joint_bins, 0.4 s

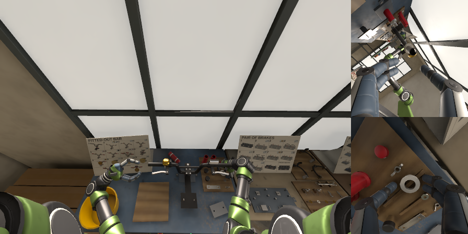R joints 29 -1 92 39 -84 100, 458 -349 806, 0 0 -100, -64 -77 0, 53, tips 0 -35 145, 12 35 147, -12 35 146. L joints 44 -11 94 114 -94 141, 391 220 1026, 17 -98 -1, 75 12 65, 45, tips 0 32 146, 12 -30 146, -12 -30 147. Torso joints 693. Base. Camera 115 1 1703, 72 1 -69, 1 -100 0

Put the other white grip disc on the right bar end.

128 128 128 128 128 128 86 128 132 128 128 124 128 128 124 128 128 128 128 128 128 128 91 128 128 128 128 128 128 128 128 128 128 128 128 128
